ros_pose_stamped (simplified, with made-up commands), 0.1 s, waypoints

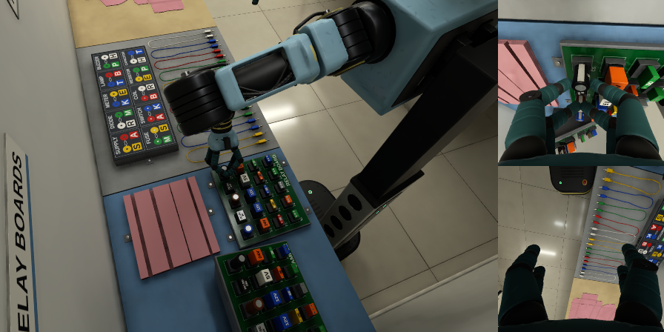R 460 84 1183, 0 0 -100, 0 100 0, 112, tips 19 -66 131, 19 66 131, -19 66 131, -19 -66 131. L 169 398 870, -47 14 -87, -20 -98 -5, 21, tips 18 18 130, 19 -19 131, -19 -7 127, -19 6 127. Base. Camera -224 670 1684, 39 -36 -85, -55 -83 10
right_pose: {position: {x: 0.4605, y: 0.0837, z: 1.1828}, orientation: {x: -0.001, y: -1.000, z: 0.001, w: 0.001}}
right_gripper: {position: 0.1117}
right_thumb: {thumb_x: 0.0186, thumb_y: -0.0658, thumb_z: 0.1312}
right_index: {index_x: 0.0186, index_y: 0.0657, index_z: 0.1312}
right_middle: {middle_x: -0.0186, middle_y: 0.0657, middle_z: 0.1312}
right_ring: {ring_x: -0.0186, ring_y: -0.0657, ring_z: 0.1312}
left_pose: {position: {x: 0.1692, y: 0.3976, z: 0.8704}, orientation: {x: -0.964, y: 0.091, z: 0.246, w: 0.049}}
left_gripper: {position: 0.0215}
left_thumb: {thumb_x: 0.0183, thumb_y: 0.0183, thumb_z: 0.1304}
left_index: {index_x: 0.0186, index_y: -0.0194, index_z: 0.1306}
left_middle: {middle_x: -0.0186, middle_y: -0.0069, middle_z: 0.1268}
left_ring: {ring_x: -0.0186, ring_y: 0.0063, ring_z: 0.1266}
base: {forward: 0.0000, left: 0.0000, turn_left: 0.000}

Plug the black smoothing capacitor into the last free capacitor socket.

right_pose: {position: {x: 0.4601, y: 0.0840, z: 1.1829}, orientation: {x: -0.001, y: -1.000, z: 0.001, w: 0.001}}
left_pose: {position: {x: 0.1781, y: 0.3934, z: 0.9153}, orientation: {x: -0.964, y: 0.090, z: 0.246, w: 0.049}}
left_gripper: {position: 0.0294}
left_thumb: {thumb_x: 0.0183, thumb_y: 0.0231, thumb_z: 0.1302}
left_index: {index_x: 0.0186, index_y: -0.0243, index_z: 0.1306}
left_middle: {middle_x: -0.0186, middle_y: -0.0138, middle_z: 0.1271}
left_ring: {ring_x: -0.0186, ring_y: 0.0132, ring_z: 0.1269}
base: {forward: 0.0000, left: -0.0002, turn_left: 0.000}
